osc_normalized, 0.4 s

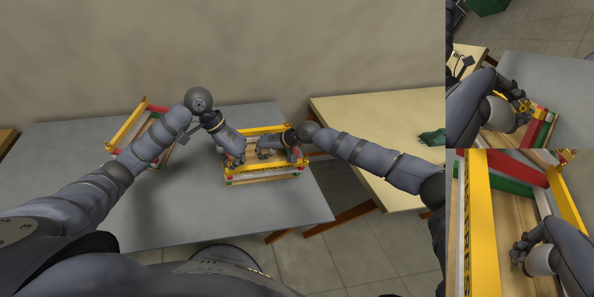R 532 -79 28, 1 1 -100, 27 96 1, 0, tips 15 42 124, 23 50 125, 7 49 125, -10 42 56, -22 42 51. L 403 43 152, 1 0 -100, 31 95 0, 8, tips 15 -33 125, 23 -56 126, 6 -55 125, -10 -42 58, -21 -41 52. Base. Camera 116 14 624, 58 11 -81, 18 -98 0

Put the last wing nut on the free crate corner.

[0.000, 0.000, 0.000, 0.000, 0.000, 0.000, 1.00, 0.000, 0.000, 0.000, 0.000, 0.000, 0.000, 0.000, 0.000, 0.000, 0.000, 0.000, 0.000, 0.000, 0.000, 0.000, -0.009, -0.007, -0.079, 0.000, 0.000, 0.000, 1.00, 0.000, 0.000, 0.000, 0.000, 0.000, 0.000, 0.000, 0.000, 0.000, 0.000, 0.000, 0.000, 0.000, 0.000, 0.000, 0.000, 0.000, 0.000]
